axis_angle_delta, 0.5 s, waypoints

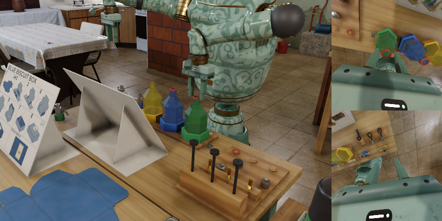R 397 -409 308, 0 0 -100, 1 -100 0, 43. L 372 150 191, 1 -1 -100, 13 -99 1, 42. Base. Camera 1096 867 590, -57 -71 -42, -78 63 1

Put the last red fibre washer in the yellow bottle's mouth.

right position: 0.0 0.0 0.0
left position: -1.0 5.6 0.6; rotation: -0.76 -0.61 0.23 0.1
